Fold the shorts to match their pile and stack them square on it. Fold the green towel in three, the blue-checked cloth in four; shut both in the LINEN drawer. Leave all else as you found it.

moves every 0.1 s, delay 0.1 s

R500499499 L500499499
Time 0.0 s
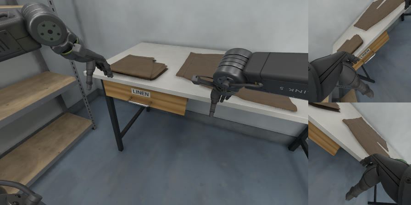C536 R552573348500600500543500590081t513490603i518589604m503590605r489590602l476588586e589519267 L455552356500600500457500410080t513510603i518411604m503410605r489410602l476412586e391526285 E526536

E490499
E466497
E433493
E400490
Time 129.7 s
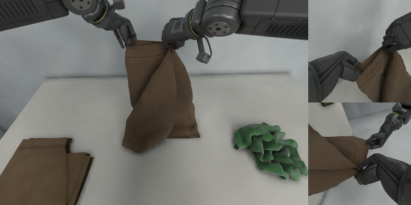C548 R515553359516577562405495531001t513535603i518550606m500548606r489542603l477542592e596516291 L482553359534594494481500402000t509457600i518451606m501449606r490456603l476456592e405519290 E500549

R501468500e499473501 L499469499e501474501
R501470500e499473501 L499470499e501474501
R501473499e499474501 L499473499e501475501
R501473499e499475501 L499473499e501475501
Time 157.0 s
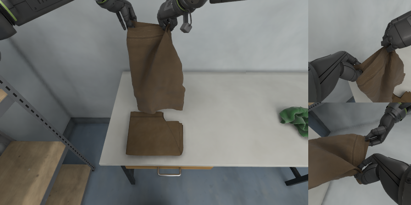C548 R513549385525579557410497544000t514536603i519551606m500548606r490541602l477542592e568499292 L480549385534594496481503402000t509457600i518451606m501449606r490456603l476456592e420523301 E500549

hold
hold
hold
hold
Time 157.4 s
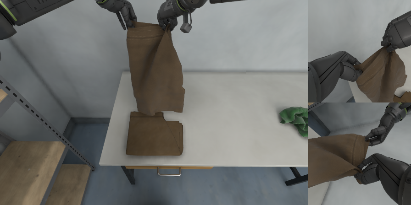C548 R513549385525579557410497544000t514536603i519551606m500548606r490541602l477542592e568499292 L480549385534594496481503402000t509457600i518451606m501449606r490456603l476456592e420523301 E500549

hold
hold
hold
hold
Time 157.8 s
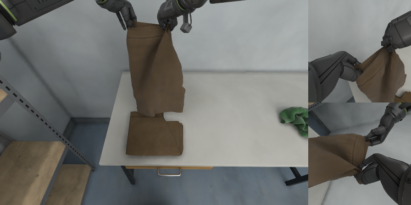C548 R513549385525579557410497544000t514536603i519551606m500548606r490541602l477542592e568499292 L480549385534594496481503402000t509457600i518451606m501449606r490456603l476456592e420523301 E500549

hold
hold
hold
hold
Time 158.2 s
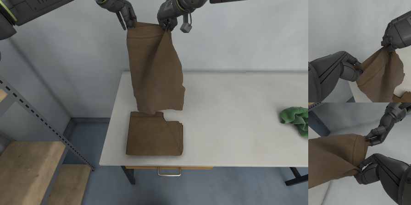C548 R513549385525579557410497544000t514536603i519551606m500548606r490541602l477542592e568499292 L480549385534594496481503402000t509457600i518451606m501449606r490456603l476456592e420523301 E500549

hold
hold
hold
hold
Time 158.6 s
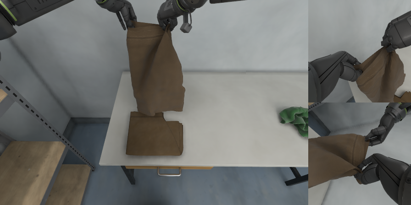C548 R513549385525579557410497544000t514536603i519551606m500548606r490541602l477542592e568499292 L480549385534594496481503402000t509457600i518451606m501449606r490456603l476456592e420523301 E500549

hold
hold
hold
hold
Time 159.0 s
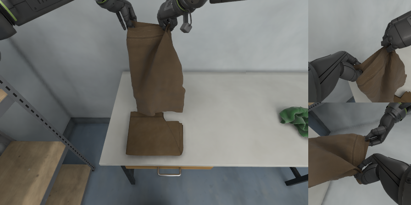C548 R513549385525579557410497544000t514536603i519551606m500548606r490541602l477542592e568499292 L480549385534594496481503402000t509457600i518451606m501449606r490456603l476456592e420523301 E500549

hold
hold
hold
hold
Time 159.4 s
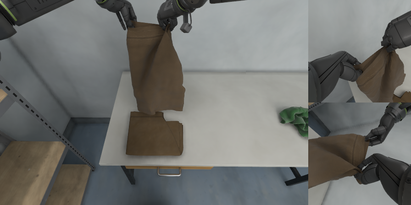C548 R513549385525579557410497544000t514536603i519551606m500548606r490541602l477542592e568499292 L480549385534594496481503402000t509457600i518451606m501449606r490456603l476456592e420523301 E500549

hold
hold
hold
hold
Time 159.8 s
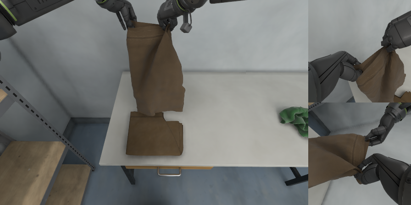C548 R513549385525579557410497544000t514536603i519551606m500548606r490541602l477542592e568499292 L480549385534594496481503402000t509457600i518451606m501449606r490456603l476456592e420523301 E500549

hold
R507501505 L503499504503499500500
R513501512500500499500e511520514 L508499511505498499500
R521501521e516530520 L516500520509496499500
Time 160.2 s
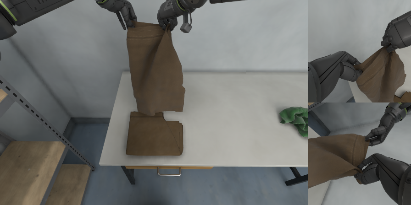C548 R513549385525579557410497544000t514536603i519551606m500548606r490541602l477542592e568499293 L480549385534594496481503402000t509457600i518451606m501449606r490456603l476456592e420523301 E500549

R528502528501501499500e516534521 L523501526511495498500
R533502530e511532519 L528501528513495498500
R534503529502501499500e508530516 L529501526513495497500
R534502525e506526513 L529501523514495497500
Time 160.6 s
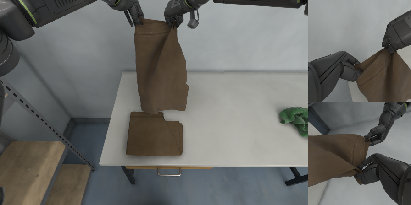C548 R519549393525578557410497543000t514536603i519551606m500548606r490541602l477542592e573509299 L486549393536593507485513402000t509457600i518451606m501449606r490456603l476456592e428524304 E500549

R534502522502500499500e505524512 L529501520514495497500
R537505521502500499500e506524510 L532504518513495497500t509473481
R540509519503501498500e507524509 L535508517512495498500
R537516516503501498500e508523507 L532515514510496498500
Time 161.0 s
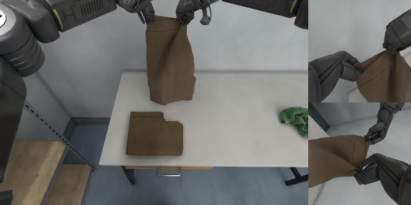C548 R531550403526577559410497543000t514536603i519551606m500548606r490541602l477542592e575517302 L499550403538589525492530405000t509457600i518450606m501449606r490456603l476456592e438526307 E500549

R531522511503501498500e509520505 L525521510509497498500m503515493
R517531504e508517504 L512529503
R504536498e505514503 L498535497
R490536493e500509503 L485534492500500500500r500502499
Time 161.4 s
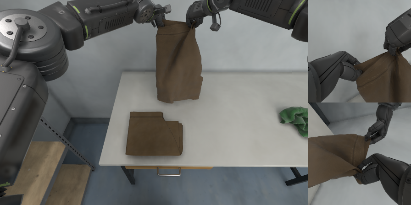C548 R541556408527575561410497543000t514536603i519551606m500548606r490541602l477542592e578523303 L508557408538585535496540408000t509456600i518450606m501449606r490456603l476456592e446529309 E500549

R479530490e495506504 L474528490498500500500
R470523488e491505505 L465522488496501501500
R463519487e487505506 L458518487495501501500
R461515485e485504507 L456514485494502501500
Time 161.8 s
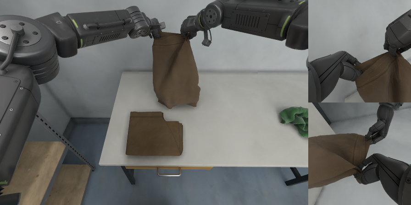C548 R536567406527574561410497543000t514536603i519551606m500548606r490541602l477542592e578524304 L503567406538586534496539408000t509456600i518450606m501449606r489457602l476456592e440531309 E500549

R461513484499500500500e485503506 L456511484493502501500
R462510482498500501500e485501505 L457509481492503502500
R463509480 L458507480492503502500
R466507477498501501500 L461505477491503502500
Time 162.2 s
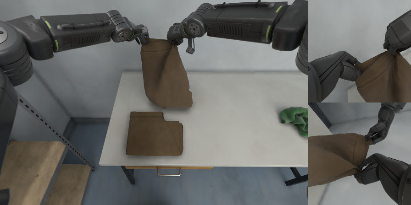C548 R522572402527575560410497543000t514536603i519551606m500548606r490541602l477542592e574523306 L489572402538589527493531405000t509456600i518450606m501449606r489457602l476456592e427531306 E500549

R469506474497501501500e493500501 L465504474491503502500
R473505469496501502500 L468503470491504502500
R477504465496500502500 L472502466491504502500e470497484
R481503462496500503500 L477502462490504502500e472495483
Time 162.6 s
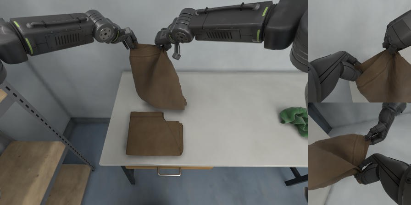C548 R510574393526577558410497544000t514536603i519551606m500548606r490541602l477542592e571522306 L477574393537591516489522403000t509456600i518450606m501449606r489457602l476456592e416531302 E500549

R486503460495500503500 L482502459490504502500
R492505459495500503500 L488504458490503502500
R498508458494499503500 L493506459490503503500
R502510458495498504500 L497510459490504503500
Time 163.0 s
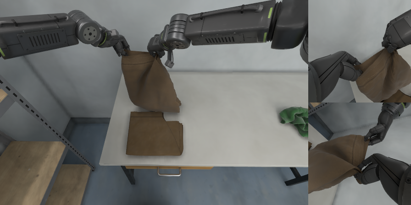C548 R504575380523581554410496543000t514536603i519551606m500548606r490541602l477542592e573518304 L471575380536593504484511402000t509456600i518450606m501449606r489457602l476456592e406529295 E500549

R504512458495497504500 L499511459490504503500
R505513458495497504500e521502493 L500512458490504502500e489499490
R504514458494497504500e520503493 L500513458490503502500e489497490
R504514458494497504500e519505493 L500514458491503502500
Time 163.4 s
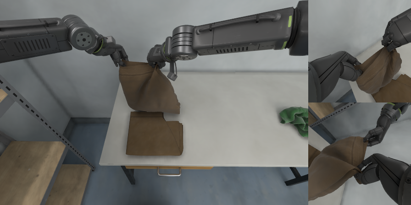C548 R504579367517584551409495540000t514537603i519551606m500548606r490541602l477542592e580518301 L471579367533594493480499402000t509456600i518450606m501449606r489457602l476456592e401528291 E500549

R504515459494498504500e519508494 L501515459492503502500
R504516460493498505500e519510495 L501516459492503502500
R505517460493498505500e518511495 L501517460492503502500
R504517460493498504500 L501517460493503502500
